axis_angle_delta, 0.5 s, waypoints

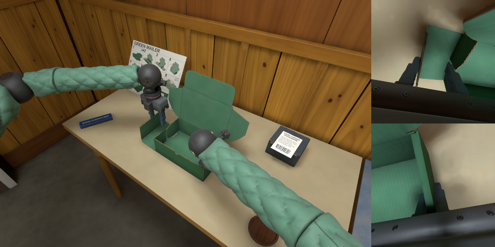R 806 -131 25, 41 -1 -91, -2 -100 1, 9. L 824 166 84, 0 -4 -100, -2 -100 4, 51. Base. Camera 361 -347 697, 57 45 -69, 60 -80 -2

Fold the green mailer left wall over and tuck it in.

right position: 0.0 0.2 -0.1; rotation: 0.26 -0.96 0.13 0.9; gripper: 0.0
left position: 0.0 2.0 -1.0; rotation: 1.00 -0.05 -0.02 8.2; gripper: 0.0
base: 0.0 0.0 0.0
